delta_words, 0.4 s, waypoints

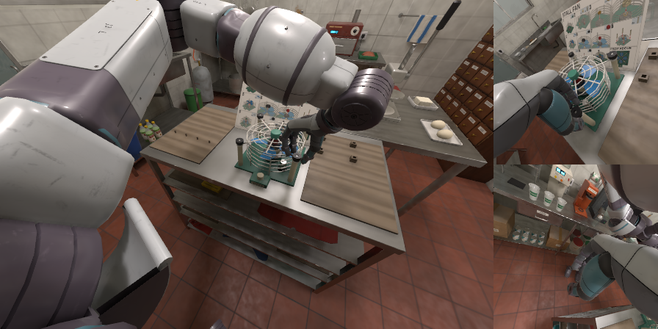R 638 212 -64, 0 100 0, -76 0 -64, 36, tips 21 30 153, 30 86 155, 6 86 155. L 167 352 404, 1 100 -1, 54 -1 -84, 33, tips 21 -31 153, 30 -85 155, 5 -85 154. Base. Head 45 45. Camera 496, 0 70 71, 100 0 0

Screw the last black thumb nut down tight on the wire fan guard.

R right 0 tipaway 0 open 1t499500500i500500500m500500500 L left 1 up 2 away 1 ccw 16 tipleft 1 close 14t500494500i500510500m501508500 B500500500 E499500
